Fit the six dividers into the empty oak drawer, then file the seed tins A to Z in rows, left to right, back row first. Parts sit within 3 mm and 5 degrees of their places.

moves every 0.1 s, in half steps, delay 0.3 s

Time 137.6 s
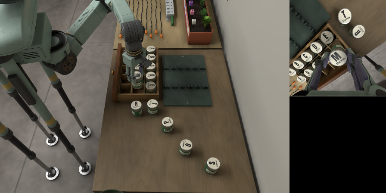C554 R484695418500600500432500426046e451652500

R500552500
R500534500
R500518500
hold
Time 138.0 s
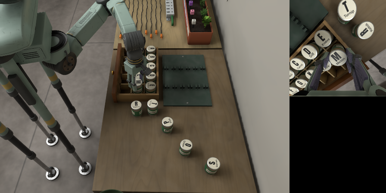C554 R484708418500600499432499427046e451658502

hold
R500502500500500500510
hold
hold
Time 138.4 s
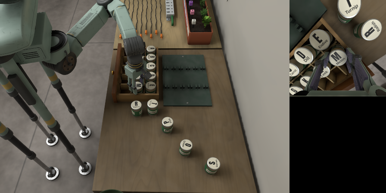C554 R484713418500600499432499427046e451660503

hold
R500498500
R500490500
R500480500
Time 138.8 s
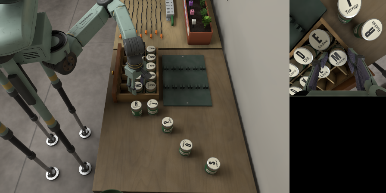C554 R484713418500600499432500427057e451660503

R504464493500498500500
R513454482
R533462452500496500500
R552482424502494501509
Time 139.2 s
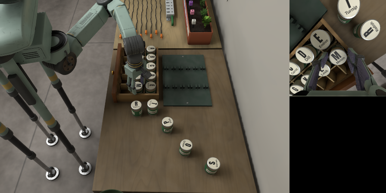C554 R484711418500600499432500427057e451659502

R569496399502492501500
R578500386500490500500e589486390
R583500377499490497500e585494381
R584500375499490497500
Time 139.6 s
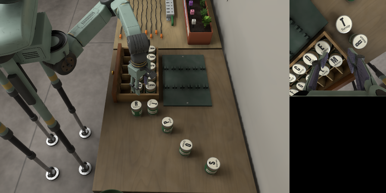C554 R489704412500600499434499425057e459653494

R583500380499490497500
R585502376499490497500
R585502376499490497500
R582502381499490497500
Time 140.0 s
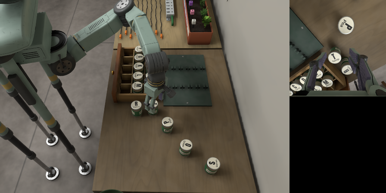C554 R507704385499600500440500420066e477651470

R576502392499490497500
R566504404499492497500
R546508434499494497500
R526514464
